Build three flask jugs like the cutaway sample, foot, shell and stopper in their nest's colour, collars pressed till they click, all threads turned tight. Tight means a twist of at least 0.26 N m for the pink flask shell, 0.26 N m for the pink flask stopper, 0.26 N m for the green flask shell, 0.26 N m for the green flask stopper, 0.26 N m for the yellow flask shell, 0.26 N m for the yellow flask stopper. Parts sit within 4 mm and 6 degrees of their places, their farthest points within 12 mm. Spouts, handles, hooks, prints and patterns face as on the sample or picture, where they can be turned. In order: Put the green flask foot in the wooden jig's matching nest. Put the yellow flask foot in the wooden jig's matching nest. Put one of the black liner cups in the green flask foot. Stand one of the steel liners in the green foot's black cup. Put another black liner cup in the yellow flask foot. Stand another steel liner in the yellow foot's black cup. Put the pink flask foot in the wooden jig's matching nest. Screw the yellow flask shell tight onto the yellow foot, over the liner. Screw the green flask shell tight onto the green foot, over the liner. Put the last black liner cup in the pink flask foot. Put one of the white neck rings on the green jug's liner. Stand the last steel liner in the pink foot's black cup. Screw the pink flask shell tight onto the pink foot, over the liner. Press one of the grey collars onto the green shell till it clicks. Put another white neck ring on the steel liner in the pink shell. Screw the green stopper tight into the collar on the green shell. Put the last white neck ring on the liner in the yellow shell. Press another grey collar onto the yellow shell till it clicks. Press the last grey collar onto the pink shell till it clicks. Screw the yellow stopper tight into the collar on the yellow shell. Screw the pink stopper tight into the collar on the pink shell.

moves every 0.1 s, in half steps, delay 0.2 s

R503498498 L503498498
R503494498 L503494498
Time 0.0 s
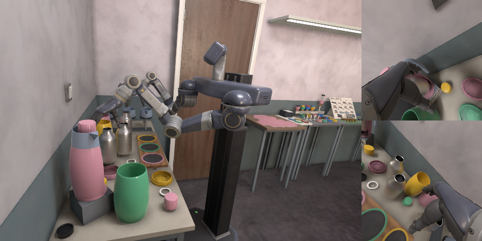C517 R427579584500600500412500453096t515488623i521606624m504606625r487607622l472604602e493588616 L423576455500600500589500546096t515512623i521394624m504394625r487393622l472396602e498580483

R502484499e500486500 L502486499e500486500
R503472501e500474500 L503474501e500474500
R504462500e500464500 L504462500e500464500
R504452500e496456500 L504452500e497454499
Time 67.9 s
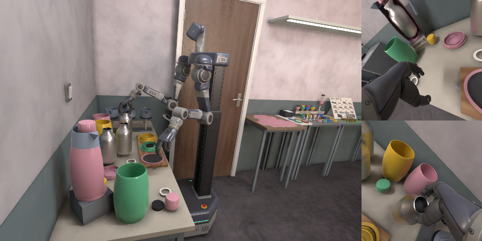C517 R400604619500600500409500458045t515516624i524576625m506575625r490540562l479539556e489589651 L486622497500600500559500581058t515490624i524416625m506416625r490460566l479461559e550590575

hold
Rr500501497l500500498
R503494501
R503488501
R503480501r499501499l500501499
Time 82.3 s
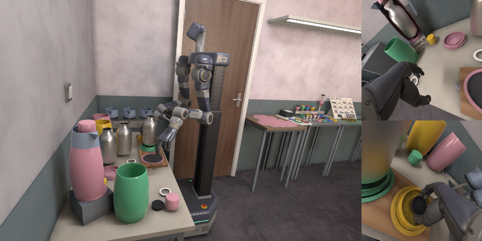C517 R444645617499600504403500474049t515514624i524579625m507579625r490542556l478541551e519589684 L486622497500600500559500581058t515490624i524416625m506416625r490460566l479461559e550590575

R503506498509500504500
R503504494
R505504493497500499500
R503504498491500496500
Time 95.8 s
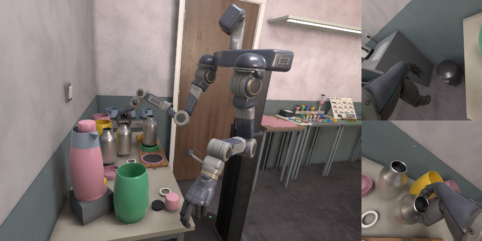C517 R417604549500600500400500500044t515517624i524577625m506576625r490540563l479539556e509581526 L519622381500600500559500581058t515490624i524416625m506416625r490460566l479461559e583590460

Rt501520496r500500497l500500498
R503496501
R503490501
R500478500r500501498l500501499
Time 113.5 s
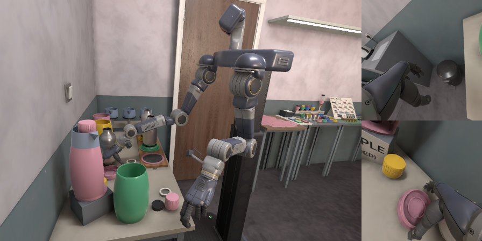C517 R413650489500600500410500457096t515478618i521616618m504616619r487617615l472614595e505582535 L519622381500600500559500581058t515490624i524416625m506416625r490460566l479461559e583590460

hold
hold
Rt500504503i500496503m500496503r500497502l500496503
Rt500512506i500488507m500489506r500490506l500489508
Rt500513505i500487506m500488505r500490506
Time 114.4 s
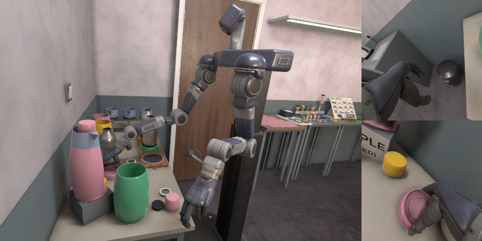C517 R413652489500600500410500457096t515485622i521606624m504607625r487606621l472603603e504581535 L519622381500600500559500581058t515490624i524416625m506416625r490460566l479461559e583590460

Rt501524505i499487504m500493501r500497501
Rr500496501
Ri499486504
Rt500522504
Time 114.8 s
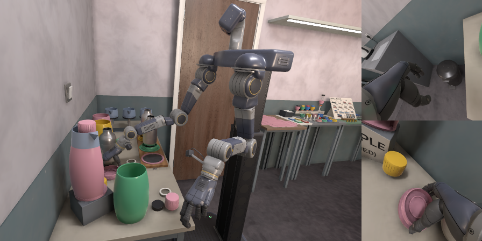C517 R413652489500600500410500457096t515488623i521608623m504609624r487604622l472602604e504581535 L519622381500600500559500581058t515490624i524416625m506416625r490460566l479461559e583590460

Ri500487504
hold
R503498501
R503488501
R501474502
R500450500
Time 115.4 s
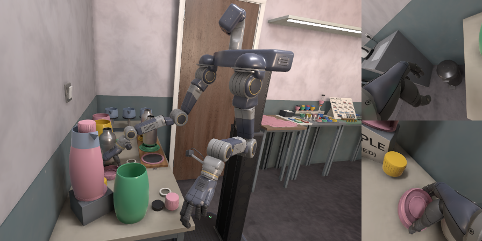C517 R414652489500600500410500457096t515487623i521607624m504608624r487603622l472602604e504581535 L519622381500600500559500581058t515490624i524416625m506416625r490460566l479461559e583590460

R505434502
R534442504500496500500
R565462505500492500500
R590482505500490500500
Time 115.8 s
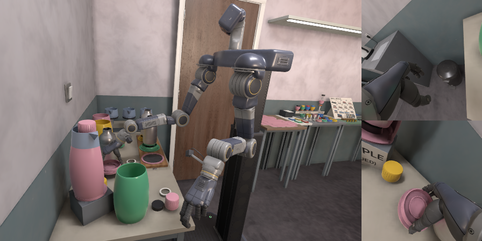C517 R415641489500600500410500457096t515487623i521607624m504608624r487603622l472602604e507583536 L519622381500600500559500581058t515490624i524416625m506416625r490460566l479461559e583590460

R601494505500490500500
R603500508500492500500
R600500515500492500500
R590500525499492498500
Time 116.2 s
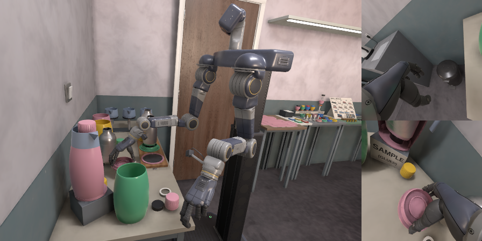C517 R434638490499600500413499451096t515487623i521607624m504608624r487603622l472602604e522590542 L519622381500600500559500581058t515490624i524416625m506416625r490460566l479461559e583590460

R579500538501492497500t499523504i499488503m501494501r501497501
R568500551502492499500
R557500564500490500500
R546500577499490498500
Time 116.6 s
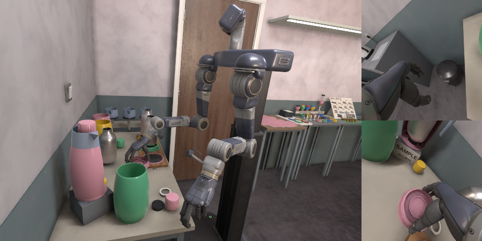C517 R453638496500600500416500446096t515487623i521606624m504608624r487603622l472602604e539592550 L519622381500600500559500581058t515490624i524416625m506416625r490460566l479461559e583590459

R536500588500492500500
R527500597500492500500
R523500602502492499500i499491503r500499500
R521504598502492499500
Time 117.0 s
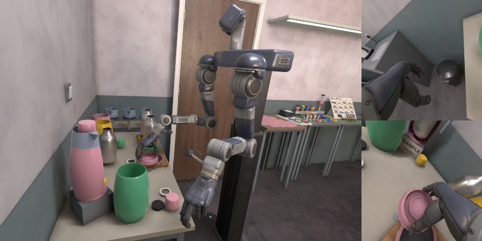C517 R463638514499600500420499440096t514486622i521606624m504607624r488602622l472602604e554591556 L519622381500600500559500581058t515490624i524416625m506416625r490460566l479461559e583590459

R518512584500492500500
R512524550
R505532518t501521504r500497501
R501522502502500499500t501523505i499487504m501491502l500497501
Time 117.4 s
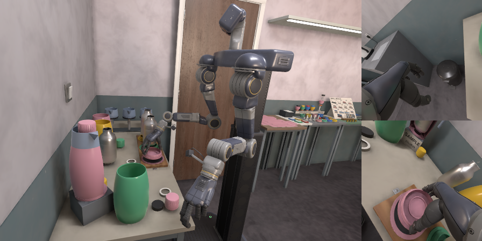C517 R467640533499600500423499436096t514488623i521606624m504608624r487603622l472602604e562589555 L519622381500600500559500581058t515490624i524416625m506416625r490460566l479461559e583590459

R500508500
Rt501522504i499488503r500498500
Rt500524504i499487503
hold
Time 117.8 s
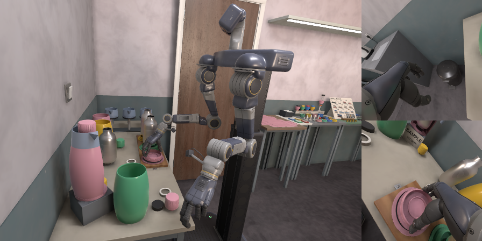C517 R467644534500600500424500435096t515488623i521606624m504607625r487602623l472599605e562589555 L519622381500600500559500581058t515490624i524416625m506416625r490460566l479461559e583590459

hold
R500500500t500525504r500497500
R497502499503500501500
R497504499504500503500
R502508499504500503500r501497501
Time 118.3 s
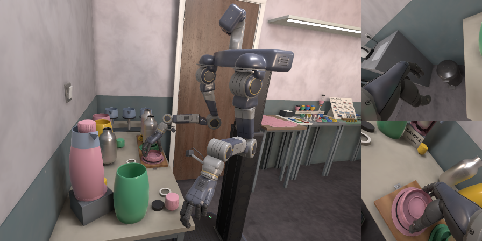C517 R467644534500600500424500436096t515488623i521606624m504607625r487602622l472599605e562589555 L519622381500600500559500581058t515490624i524416625m506416625r490460566l479461559e583590459

R504508500501500502500
R503504498
R503502498496500497500
R502502499495500496500
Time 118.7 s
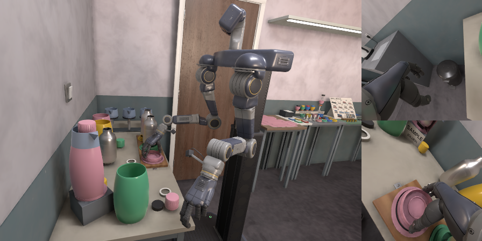C517 R467646534499600502424500436096t515488623i521606624m504607625r488602622l472599605e562589555 L519622381500600500559500581058t515490624i524416625m506416625r490460566l479461559e583590459

R499504503494500494500
R499508503493500495500
R499506503494500497500
R501506502496500497500
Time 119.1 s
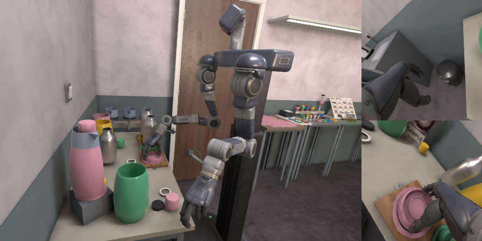C517 R467646534502600499424501435096t515488623i521606624m504607625r488602622l472599605e560589554 L519622381500600500559500581058t515490624i524416625m506416625r490460566l479461559e583590459

hold
hold
R502502503
R502498503498500501500t499526505r500498500
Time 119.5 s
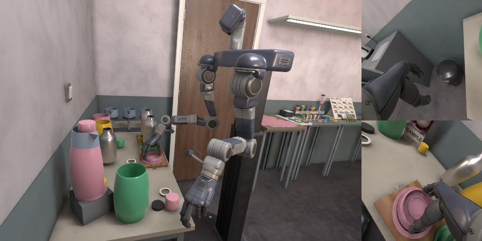C517 R466647534504600497424501436096t515488623i521605624m504607625r488601622l472599605e559590554 L519622381500600500559500581058t515490624i524416625m506416625r490460566l479461559e583590459

R503490501
R503484501
R503486501
R501490502r500496501
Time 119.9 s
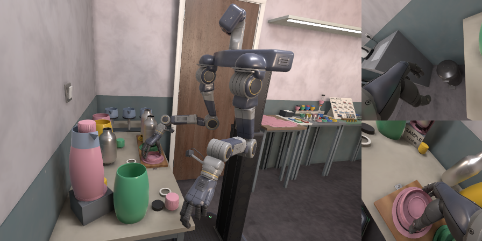C517 R466646534504600496424501436096t515488623i521605624m504607625r488602622l472599605e559590554 L519622381500600500559500581058t515490624i524416625m506416625r490460566l479461559e583590459

R501494502
hold
hold
R503496498507500505500
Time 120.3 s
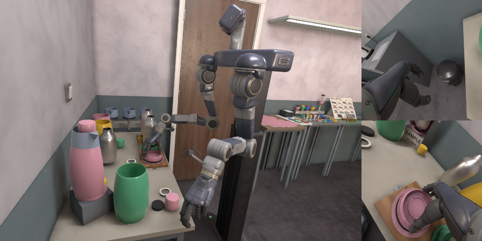C517 R466644534504600496424500436096t515488623i521605624m504607625r487601622l472599605e559590554 L519622381500600500559500581058t515490624i524416625m506416625r490460566l479461559e583590459

R504498495514500508500
R503502496511500508500
R503506498506500506500
R504506500
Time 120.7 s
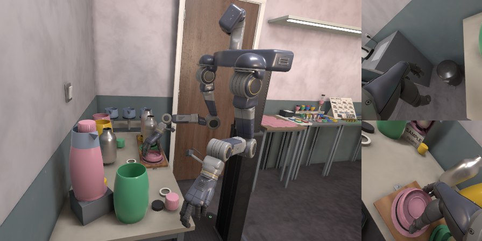C517 R467644534501600501423501436096t515488623i521605624m504607625r487601622l472599605e561589555 L519622381500600500559500581058t515490624i524416625m506416625r490460566l479461559e583590459

R502504499499500498500
R502504499496500497500
R502504499495500496500
R503506501494500494500
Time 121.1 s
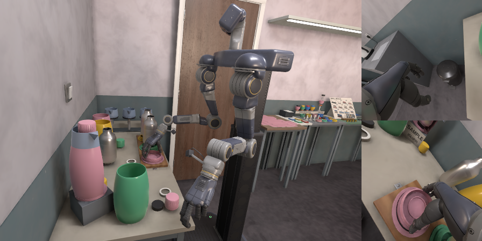C517 R467645533499600504423502436096t515488623i521605624m504607625r487601622l472599605e562589555 L519622381500600500559500581058t515490624i524416625m506416625r490460566l479461559e583590459

R499506503493500495500
R499506503493500495500
R501504502
hold
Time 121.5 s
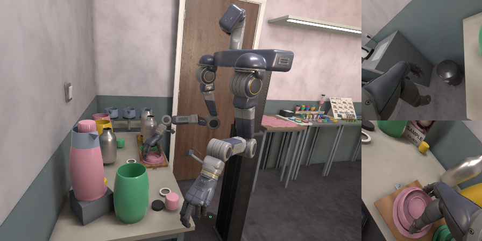C517 R467647534503600499423502436096t514488623i521605624m504607625r487601622l472599605e560590554 L519622381500600500559500581058t515490624i524416625m506416625r490460566l479461559e583590459

hold
Rt500513504i499494502m500497501r500499500
Rt500499500i500499500m500499500r500499500
Ri500501499m500501499r500501500l500502499
Rt500498499i500503498m500503498r500503500l500503498
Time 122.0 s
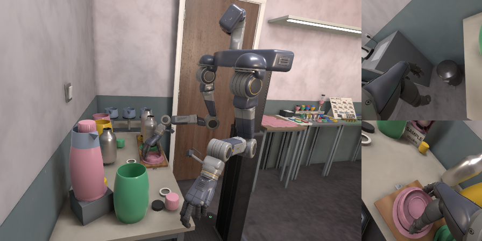C517 R467647534504600498423502436096t514488623i521606624m504607625r487601622l472599605e559590554 L519622381500600500559500581058t515490624i524416625m506416625r490460566l479461559e583590459

Rt500498499i500504497m500504497r500505500l500505498
Rt500492496i500508496m500507496r500511496l500509494
Rt501493495i500506497m500505497r500509495l500508495
Rt501496497i500503499m500503499r500507496l500504497
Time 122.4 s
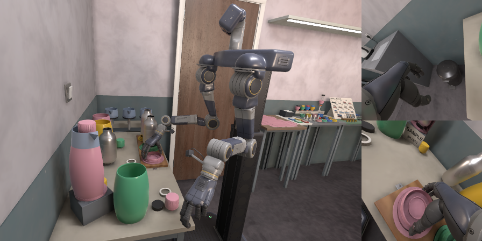C517 R467647534504600498423502436096t514485622i521608622m504610623r487605622l472602603e559590554 L519622381500600500559500581058t515490624i524416625m506416625r490460566l479461559e583590459

Rt500500499l499504497
Rt498501500
Rt498501501
R500498500t500501501l499504497
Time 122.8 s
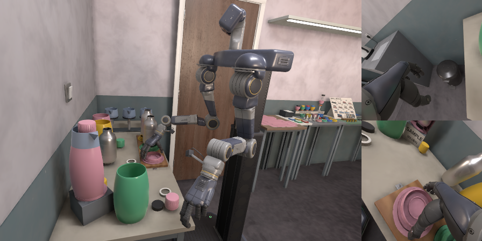C517 R467647534504600498423501436096t515479618i521614620m504615621r487614617l473608600e559590554 L519622381500600500559500581058t515490624i524416625m506416625r490460566l479461559e583590459

R500496500t502500500
hold
R503492501
R503484501
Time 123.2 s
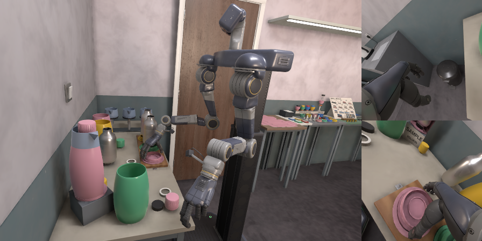C517 R467647534504600498423501436096t514480619i521614620m504615621r487615617l472609599e559590554 L519622381500600500559500581058t515490624i524416625m506416625r490460566l479461559e583590459

R497466504t500495498i500506496m500506496r501506495l500507495
R489444504t501494497
R471432509500504500500t500495497l500505495
R449428515500508500500t498498498r500502499
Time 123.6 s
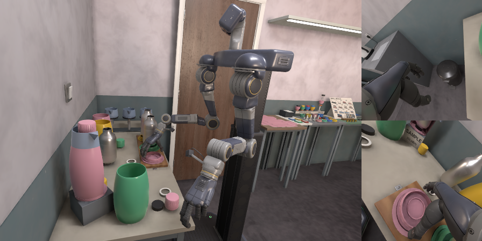C517 R466643534504600498423501436096t515479618i521615619m504616620r487616616l472612597e559590554 L519622381500600500559500581058t515490624i524416625m506416625r490460566l479461559e583590459

R435426518500508500500t499499499
R431426520500508500500
R431426520501510502500l500500501
R432426522501510502500
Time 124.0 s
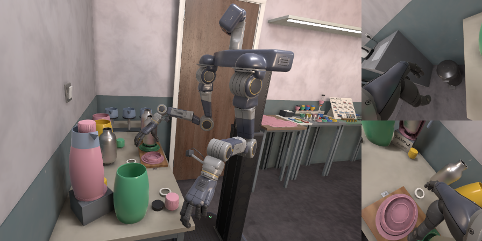C517 R456627537504600497421501439096t514474615i521619616m504620617r488621613l472617592e548592550 L519622381500600500559500581058t515490624i524416625m506416625r490460566l479461559e583590459

R429428521501510502500l500501500
R427434521501510502500
R425442522501508502500
R421450524501508502500
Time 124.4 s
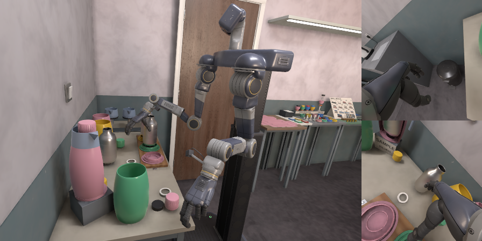C517 R440611541503600498416501445096t515474615i521620616m504620617r488621613l472617592e528591546 L519622381500600500559500581058t515490624i524416625m506416625r490460566l479461559e583590459

R418458525501510502500l500501499
R415468525501510502500
R411476525501510502500
R409484526502508503500
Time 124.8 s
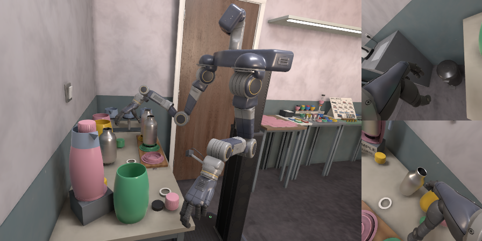C517 R422600547502600498413501451096t515474615i521620616m504620617r488621613l472616593e508585545 L519622381500600500559500581058t515490624i524416625m506416625r490460566l479461559e583590459

R406490528502508503500
R404496529502510503500
R403498527502510503500
R401500528502510503500
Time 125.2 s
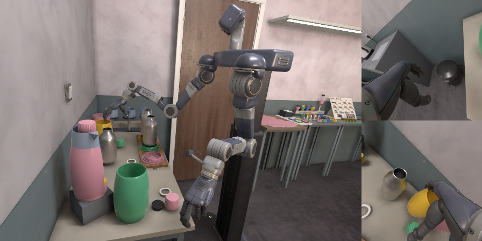C517 R402597553502600499410501457096t515474615i521620616m504620617r488621613l472616593e491574547 L519622381500600500559500581058t515490624i524416625m506416625r490460566l479461559e583590460

R415506525502508503500
R441516517499506503500
R468518509499504503500
R488510502
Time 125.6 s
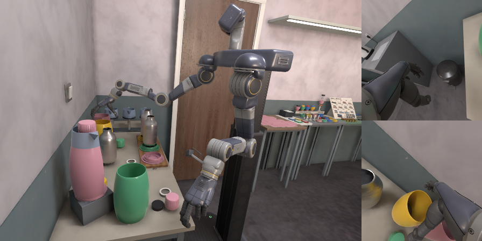C517 R381597559501600500407501464096t515474615i521620616m504620617r488621613l472616593e477558553 L519622381500600500559500581058t515490624i524416625m506416625r490460566l479461559e583590460

hold
hold
hold
hold
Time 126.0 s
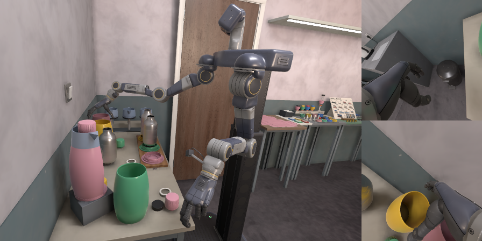C517 R376599560500600500406500465096t515474615i521620616m504620617r488621613l472616593e474553555 L519622381500600500559500581058t515490624i524416625m506416625r490460566l479461559e583590460

hold
R503500498
hold
hold
R504498500
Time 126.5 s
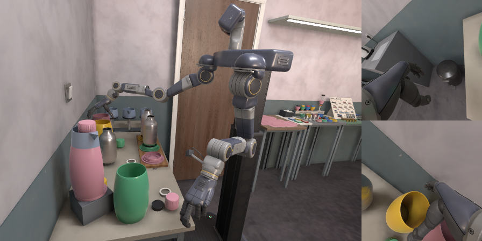C517 R376600560500600500406500465096t515474615i521620616m504620617r488621613l472616593e474553555 L519622381500600500559500581058t515490624i524416625m506416625r490460566l479461559e583590460

hold
R504500500
R503510501
R504520503503500501500
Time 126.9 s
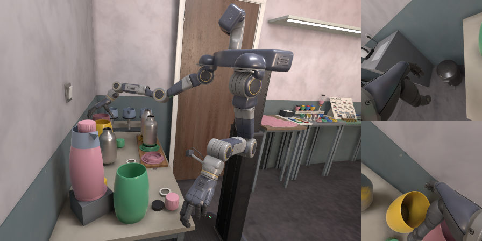C517 R376600560500600500406500465096t515474615i521620616m504620617r488621613l472616593e475553555 L519622381500600500559500581058t515490624i524416625m506416625r490460566l479461559e583590460

R504530503
R503534501
R503528501
R503518501
